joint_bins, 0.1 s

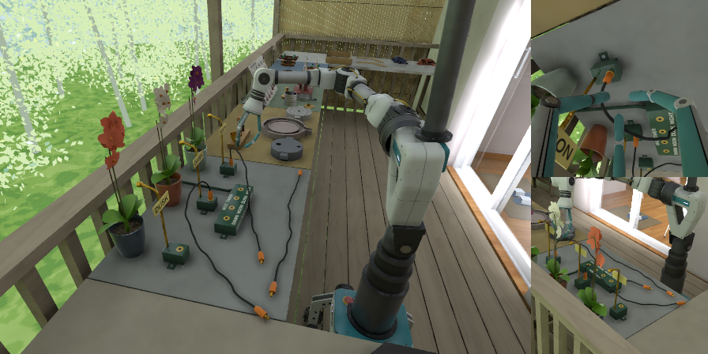R joints 114 67 -107 84 -73 71 61, 641 -348 161, 26 26 -93, -68 73 2, 35, tips 0 -23 199, 20 11 199, -21 12 199. Torso joints 253. Base. Camera 318 805 757, 15 -83 -54, -98 -20 4

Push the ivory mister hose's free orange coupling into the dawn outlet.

123 130 132 135 135 122 112 50 128 128 128 128 128 128 128 128 128 128 128 128 128
